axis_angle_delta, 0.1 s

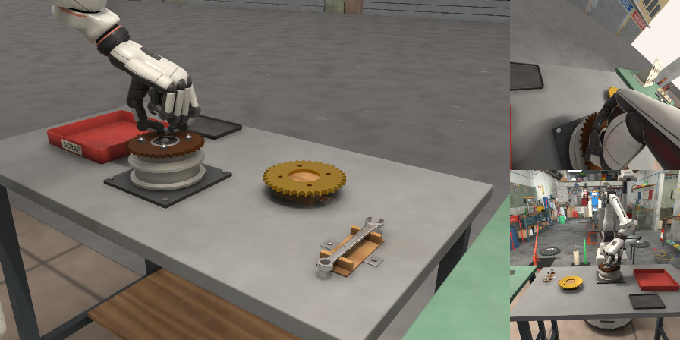R 589 42 81, -1 0 -100, 67 -74 -1, 0, tips 24 51 154, 26 79 156, 10 64 89, -14 60 80, -31 60 73. Base. Camera 18 -751 409, 66 64 -39, 69 -73 -1

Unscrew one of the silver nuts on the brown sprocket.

position: 0.0 -0.1 0.0; rotation: 0.02 -0.04 1.00 20.5; thumb: 0.1 0.5 -0.1; index: 0.1 -0.5 -0.2; middle: 0.0 0.0 0.0; ring: 0.0 0.1 0.0; little: 0.0 0.0 0.0
base: 0.0 0.0 0.0
